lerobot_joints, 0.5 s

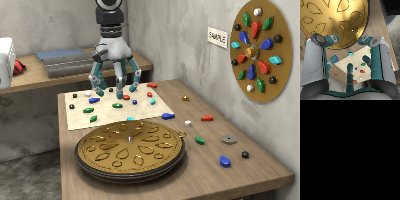R joints 12 14 131 -1 35 -99, 437 -78 163, 0 -1 -100, 4 100 -1, 83, tips 0 -56 147, 44 -14 147, 27 38 147, -27 38 147, -44 -14 147. Torso joints 748. Base. Camera 258 -916 470, 30 88 -38, 94 -33 -3
{"j1.pos": 11.5, "j2.pos": 14.0, "j3.pos": 131.5, "j4.pos": -0.8, "j5.pos": 34.6, "j6.pos": -98.7, "grip.pos": 53, "thumb_x.pos": 0.0, "thumb_y.pos": -55.6, "thumb_z.pos": 147.0, "index_x.pos": 44.1, "index_y.pos": -14.2, "index_z.pos": 147.1, "middle_x.pos": 27.2, "middle_y.pos": 37.8, "middle_z.pos": 147.1, "ring_x.pos": -27.2, "ring_y.pos": 37.8, "ring_z.pos": 147.1, "little_x.pos": -44.1, "little_y.pos": -14.2, "little_z.pos": 147.1, "t1.pos": 748.4, "forward.pos": 0.0, "left.pos": 0.0, "turn_left.pos": 0.0}

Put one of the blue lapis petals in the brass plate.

{"j1.pos": 0.0, "j2.pos": 15.7, "j3.pos": 134.4, "j4.pos": 0.2, "j5.pos": 29.7, "j6.pos": -86.4, "grip.pos": 30, "thumb_x.pos": 0.0, "thumb_y.pos": -35.9, "thumb_z.pos": 146.1, "index_x.pos": 28.4, "index_y.pos": -8.9, "index_z.pos": 146.2, "middle_x.pos": 17.0, "middle_y.pos": 24.0, "middle_z.pos": 146.2, "ring_x.pos": -17.0, "ring_y.pos": 24.0, "ring_z.pos": 146.2, "little_x.pos": -28.4, "little_y.pos": -8.9, "little_z.pos": 146.2, "t1.pos": 748.4, "forward.pos": 0.0, "left.pos": 0.2, "turn_left.pos": 0.0}
